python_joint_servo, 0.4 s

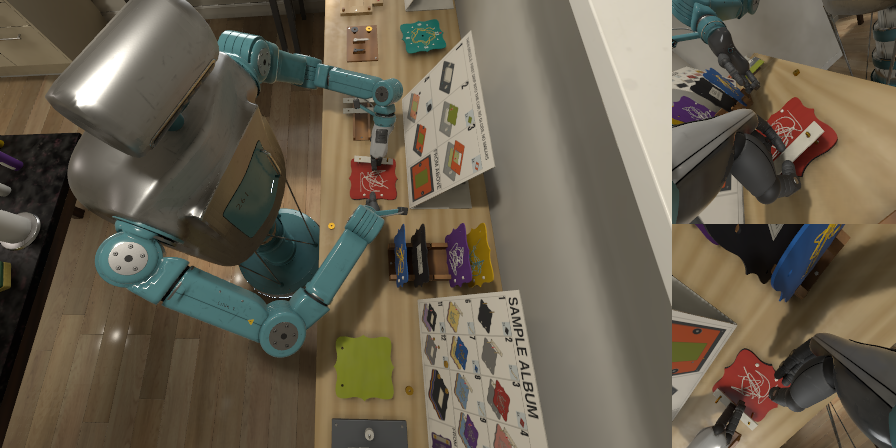R joints 67 11 -76 92 -106 72 -29, 411 124 914, -19 89 -41, 9 -40 -91, 13, tips 15 33 124, 21 61 125, 4 61 125. L joints 8 42 -2 108 77 -86 -57, 372 287 840, -5 -2 -100, -27 96 0, 9, tips 17 -30 107, 18 -62 108, 6 -45 63. Torso joints 315. Base. Camera 472 -216 1718, -16 28 -95, 94 32 -6
right.servo_j([1.161, 0.200, -1.324, 1.598, -1.852, 1.249, -0.514])
right.gripper.move(0.013)
right.move_thumb(0.015, 0.033, 0.124)
right.move_index(0.021, 0.061, 0.125)
right.move_middle(0.004, 0.061, 0.125)
left.servo_j([0.134, 0.733, -0.028, 1.892, 1.340, -1.499, -0.989])
left.gripper.move(0.009)
left.move_thumb(0.017, -0.030, 0.107)
left.move_index(0.018, -0.062, 0.108)
left.move_middle(0.006, -0.045, 0.063)
torso.move(0.315)
base.move(0.000, 0.000, 0.000)

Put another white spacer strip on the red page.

right.move_middle(0.004, 0.060, 0.125)
left.servo_j([0.127, 0.722, -0.041, 1.863, 1.325, -1.478, -1.020])
left.move_thumb(0.017, -0.029, 0.107)
left.move_index(0.018, -0.063, 0.108)
left.move_middle(0.006, -0.045, 0.062)
